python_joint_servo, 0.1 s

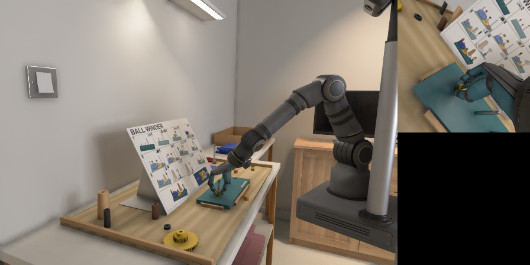R joints -63 23 -9 109 -40 17 60, 364 391 45, 1 2 -100, 85 52 2, 10, tips 13 28 104, 20 49 105, 5 51 105. Torso joints 440. Base. Camera -215 1056 391, 71 -69 -15, -70 -72 1
arm.servo_j([-1.103, 0.396, -0.152, 1.897, -0.696, 0.299, 1.046])
arm.gripper.move(0.010)
arm.move_thumb(0.013, 0.028, 0.104)
arm.move_index(0.020, 0.049, 0.105)
arm.move_middle(0.005, 0.051, 0.105)
torso.move(0.440)
base.move(0.000, 0.000, 0.000)

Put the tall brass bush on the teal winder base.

arm.servo_j([-1.109, 0.398, -0.158, 1.899, -0.702, 0.294, 1.054])
arm.gripper.move(0.000)
arm.move_thumb(0.012, 0.037, 0.101)
arm.move_index(0.020, 0.045, 0.104)
arm.move_middle(0.005, 0.047, 0.103)
